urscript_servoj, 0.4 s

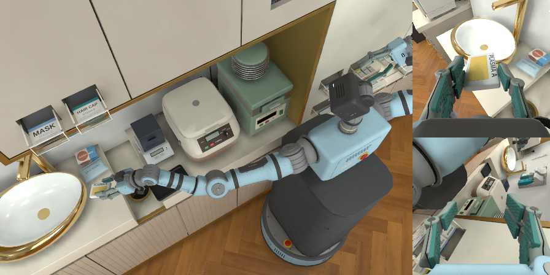R joints 52 128 122 6 77 -111, 142 -177 1293, 19 80 -57, 48 43 76, 77. L joints 49 77 41 36 -52 -2, 333 865 1098, 44 76 -48, 81 -57 -16, 54. Torso joints 293. Camera -365 711 2390, 46 -19 -87, -49 -87 -7
servoj([0.9100, 2.2304, 2.1353, 0.0993, 1.3499, -1.9308]) # right
rq_move(90) # right
servoj([0.8567, 1.3390, 0.7138, 0.6196, -0.9043, -0.0294]) # left
rq_move(140) # left
set_torso([0.293])

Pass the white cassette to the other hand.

servoj([0.9399, 2.1735, 2.1723, 0.0538, 1.3275, -1.8786]) # right
servoj([0.7812, 1.3521, 0.7232, 0.6622, -0.8740, 0.0043]) # left
rq_move(160) # left
set_torso([0.330])
